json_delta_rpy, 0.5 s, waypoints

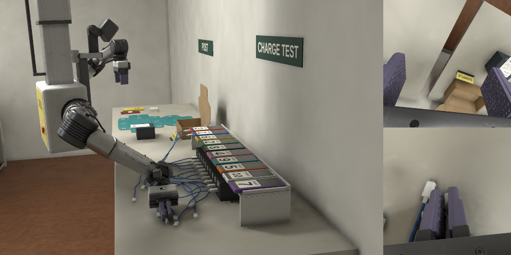R 193 -745 24, -20 -84 -50, -97 23 0, 8. L 330 207 347, 0 0 -100, 0 100 0, 94. Base. Camera -247 -1973 613, 39 89 -23, 91 -41 -3

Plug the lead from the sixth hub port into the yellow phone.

{"right": {"position": {"x": 1.8, "y": 4.1, "z": 17.8}, "rotation": {"roll": 0.9, "pitch": -0.9, "yaw": 1.0}, "grip": 0.00}, "base": {"forward": 0.2, "left": -0.1, "turn_left": 0.0}}
